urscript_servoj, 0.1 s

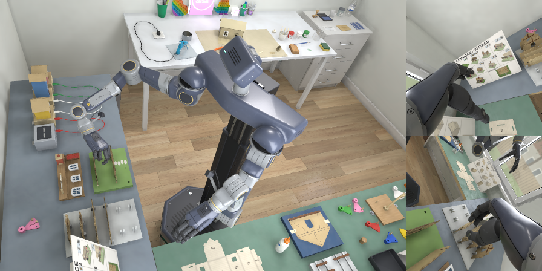R joints 63 83 -107 61 -35 79 58, 484 -311 959, 18 28 -94, -23 95 23, 18, tips 15 30 125, 24 63 126, 7 63 125, -10 41 66, -21 39 60. L joints 16 35 -2 127 21 -115 -6, 450 221 1110, 18 -4 -98, -97 17 -18, 96, tips 15 12 123, 21 -106 124, 4 -106 125, -13 -107 122, -28 -104 102. Torso joints 638. Base. Camera 867 487 2147, -54 -40 -74, -72 68 17
servoj([1.1003, 1.4461, -1.8645, 1.0624, -0.6045, 1.3865, 1.0068]) # right
rq_move(207) # right
set_thumb([0.015, 0.030, 0.125]) # right
set_index([0.024, 0.063, 0.126]) # right
set_middle([0.007, 0.063, 0.125]) # right
set_ring([-0.010, 0.041, 0.066]) # right
set_little([-0.021, 0.039, 0.060]) # right
servoj([0.2776, 0.6160, -0.0433, 2.2163, 0.3647, -2.0140, -0.1093]) # left
rq_move(0) # left
set_thumb([0.015, 0.012, 0.123]) # left
set_index([0.021, -0.106, 0.124]) # left
set_middle([0.004, -0.106, 0.125]) # left
set_ring([-0.013, -0.107, 0.122]) # left
set_little([-0.028, -0.104, 0.102]) # left
set_torso([0.638])
set_base([0.000, 0.000, 0.0000])

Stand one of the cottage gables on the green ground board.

servoj([1.1417, 1.3949, -1.8563, 1.1026, -0.5813, 1.2518, 1.0690]) # right
set_ring([-0.010, 0.040, 0.066]) # right
set_little([-0.022, 0.039, 0.059]) # right
